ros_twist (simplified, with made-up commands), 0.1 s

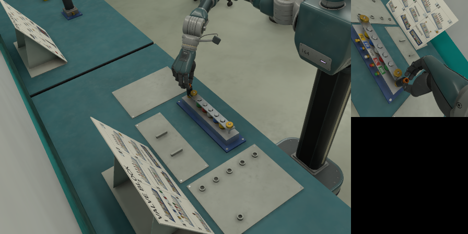R 456 -272 911, 1 0 -100, 88 47 1, 16, tips 15 29 125, 24 61 125, 7 58 125, -10 40 66, -21 39 60. Base. Camera 957 577 1733, -31 -63 -71, -84 54 -11

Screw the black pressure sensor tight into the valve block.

twist: {linear: {x: 0.000, y: 0.000, z: 0.000}, angular: {x: 0.00, y: 0.00, z: 0.00}}
gripper: {position: 0.012}
thumb: {thumb_x: 0.000, thumb_y: 0.000, thumb_z: 0.000}
index: {index_x: 0.000, index_y: -0.009, index_z: -0.010}
middle: {middle_x: 0.000, middle_y: -0.014, middle_z: 0.001}
ring: {ring_x: 0.000, ring_y: 0.000, ring_z: 0.000}
little: {little_x: 0.000, little_y: 0.000, little_z: 0.000}
cmd_vel: {linear: {x: 0.000, y: 0.000}, angular: {z: 0.00}}
